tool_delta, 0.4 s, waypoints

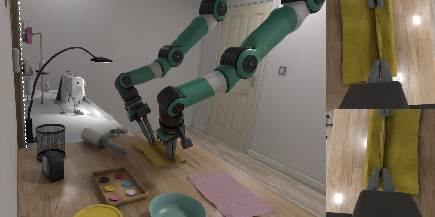R -13 326 829, 51 85 -15, -80 39 -46, 6. L 56 326 715, 10 85 52, 79 -38 48, 2. Base. Camera 352, 2 23 97, 100 -9 0

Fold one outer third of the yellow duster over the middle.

R499502499499500500510 L501498500500500500514 B501500500
